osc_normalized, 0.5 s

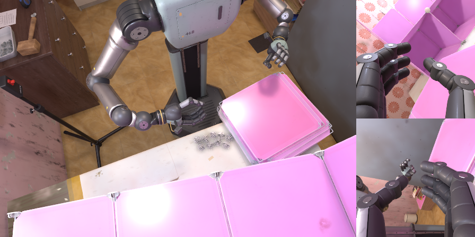R 376 -109 1104, 8 98 -16, 40 -18 -90, 19, tips 0 -21 144, 23 16 146, 0 16 146, -23 16 146. L 262 287 1034, 74 -63 24, -20 -54 -82, 20, tips 0 21 143, 23 -16 145, 0 -16 145, -23 -16 145. Camera 719 -237 1937, -37 3 -93, 33 94 -10

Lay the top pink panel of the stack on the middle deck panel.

[-0.023, 0.257, -0.599, 0.008, 0.326, 0.048, 0.69, 0.000, -0.057, 0.033, 0.000, 0.046, 0.019, 0.000, 0.046, 0.019, 0.000, 0.047, 0.019, -0.233, -0.005, -0.482, 0.347, -0.038, 0.377, 0.63, 0.000, -0.016, -0.001, 0.000, -0.001, -0.003, 0.000, -0.001, -0.003, 0.000, -0.001, -0.003]
